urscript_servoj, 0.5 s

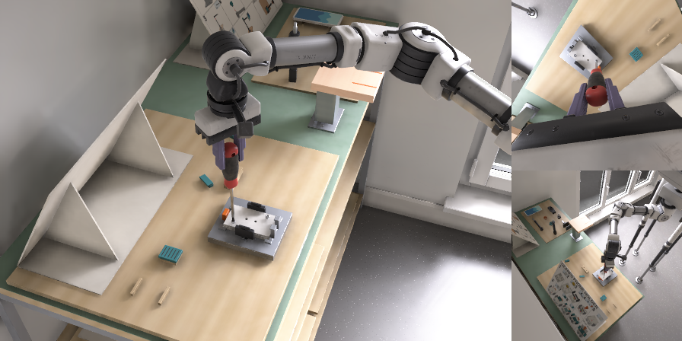R joints 34 100 -82 76 -82 99 -102, 836 51 1068, 1 1 -100, 57 82 1, 31. Torso joints 678. Base. Camera 500 813 1841, 25 -67 -70, -94 -34 0
servoj([0.5917, 1.7456, -1.4388, 1.3232, -1.4278, 1.7297, -1.7798])
rq_move(183)
set_torso([0.678])
set_base([0.000, 0.000, 0.0000])

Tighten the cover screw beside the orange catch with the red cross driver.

servoj([0.6051, 1.7624, -1.4630, 1.3377, -1.4059, 1.7076, -1.1982])
rq_move(205)
set_base([0.000, 0.000, 0.0004])
